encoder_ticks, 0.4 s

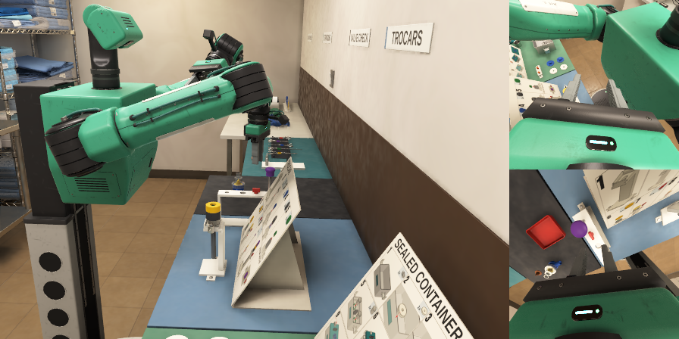R joints 111 -5 -101 88 -69 79 -72, 472 170 240, 0 0 -100, -33 -95 0, 29. L joints 107 46 -70 128 151 -58 137, 287 24 474, -42 -73 -54, -82 56 -11, 51. Torso joints 680. Base. Camera 487 -1124 623, -2 95 -31, 100 3 2
3305,1992,900,3053,1263,2944,1231,29,3270,2569,1251,3507,3766,1392,3606,51,680,0,0,2048

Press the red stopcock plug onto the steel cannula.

3238,1970,858,3059,1192,2894,1049,29,3251,2595,1230,3534,3781,1429,3652,51,679,0,0,2048
